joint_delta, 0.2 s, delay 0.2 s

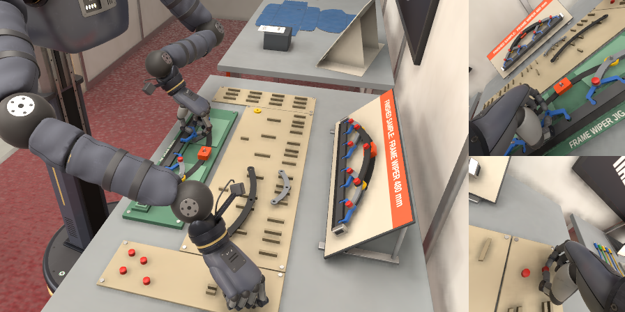R joints 54 36 -69 52 42 -40 44, 690 -363 -1, 0 0 -100, 97 -25 0, 2, tips 18 34 106, 18 58 108, 6 45 63, -10 42 56, -22 42 51. L joints 33 29 -87 123 -3 -98 94, 352 55 29, 1 -2 -100, -99 -14 -1, 5, tips 17 -33 107, 18 -59 108, 6 -45 63, -10 -43 56, -22 -42 51. Torso joints 767. Camera 865 -791 658, -34 74 -58, 90 43 2

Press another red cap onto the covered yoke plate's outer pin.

R500499500497500502499498t500504498i501495497m500500500r500500500l501500500 L490494449506378479516496t500495497i502507496m500501501r500501500l500500500
